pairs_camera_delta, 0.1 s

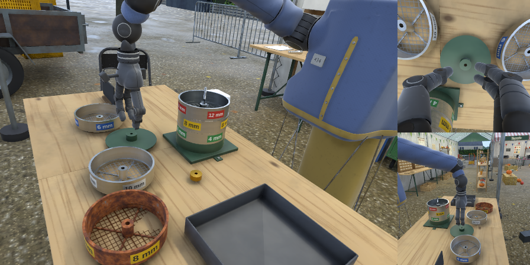R -212 -45 809, -8 88 47, -58 -42 70, 47, tips 0 -35 176, 15 33 178, -15 35 178. Camera 445, 9 -88 -46

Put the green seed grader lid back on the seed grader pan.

position x=-1 y=+8 z=+4 grip=-7 thumb thumb_x=+0 thumb_y=+5 thumb_z=+0 index index_x=+0 index_y=-5 index_z=+0 middle middle_x=+0 middle_y=-6 middle_z=-1
